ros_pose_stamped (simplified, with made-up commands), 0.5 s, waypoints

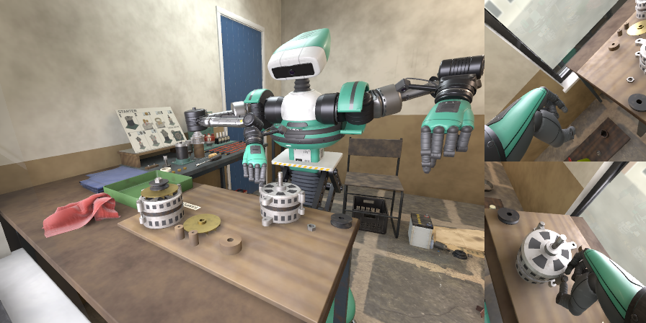R 397 -8 97, -2 -1 -100, 83 55 -2, 8, tips 18 31 106, 18 63 108, 6 43 74, -10 40 66, -22 39 59. L 399 416 221, 0 1 -100, -98 21 0, 19, tips 15 -23 124, 15 -71 125, 6 -44 74, -10 -40 66, -21 -39 60. Base. Camera 1018 360 371, -79 -56 -25, -57 82 -5
right_pose: {position: {x: 0.3969, y: -0.0084, z: 0.0972}, orientation: {x: -0.473, y: -0.881, z: 0.009, w: 0.005}}
right_gripper: {position: 0.0079}
right_thumb: {thumb_x: 0.0178, thumb_y: 0.0306, thumb_z: 0.1063}
right_index: {index_x: 0.0176, index_y: 0.0635, index_z: 0.1083}
right_middle: {middle_x: 0.0063, middle_y: 0.0435, middle_z: 0.0736}
right_ring: {ring_x: -0.0097, ring_y: 0.0400, ring_z: 0.0657}
right_little: {little_x: -0.0217, little_y: 0.0392, little_z: 0.0594}
left_pose: {position: {x: 0.3994, y: 0.4163, z: 0.2212}, orientation: {x: -0.630, y: 0.777, z: 0.002, w: 0.003}}
left_gripper: {position: 0.0189}
left_thumb: {thumb_x: 0.0151, thumb_y: -0.0232, thumb_z: 0.1240}
left_index: {index_x: 0.0152, index_y: -0.0706, index_z: 0.1254}
left_middle: {middle_x: 0.0059, middle_y: -0.0436, middle_z: 0.0740}
left_ring: {ring_x: -0.0099, ring_y: -0.0396, ring_z: 0.0660}
left_little: {little_x: -0.0209, little_y: -0.0387, little_z: 0.0599}
base: {forward: 0.0000, left: 0.0000, turn_left: 0.000}

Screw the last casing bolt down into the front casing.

right_pose: {position: {x: 0.3985, y: -0.0066, z: 0.0979}, orientation: {x: -0.009, y: -1.000, z: 0.003, w: 0.003}}
right_gripper: {position: 0.0072}
right_thumb: {thumb_x: 0.0177, thumb_y: 0.0308, thumb_z: 0.1063}
right_index: {index_x: 0.0174, index_y: 0.0627, index_z: 0.1081}
right_middle: {middle_x: 0.0062, middle_y: 0.0436, middle_z: 0.0739}
right_ring: {ring_x: -0.0097, ring_y: 0.0399, ring_z: 0.0656}
right_little: {little_x: -0.0211, little_y: 0.0390, little_z: 0.0591}
left_pose: {position: {x: 0.3994, y: 0.4164, z: 0.2208}, orientation: {x: -0.630, y: 0.777, z: 0.003, w: 0.003}}
left_gripper: {position: 0.0192}
left_thumb: {thumb_x: 0.0149, thumb_y: -0.0228, thumb_z: 0.1243}
left_index: {index_x: 0.0150, index_y: -0.0708, index_z: 0.1253}
left_middle: {middle_x: 0.0058, middle_y: -0.0435, middle_z: 0.0739}
left_ring: {ring_x: -0.0100, ring_y: -0.0400, ring_z: 0.0654}
left_little: {little_x: -0.0206, little_y: -0.0386, little_z: 0.0598}
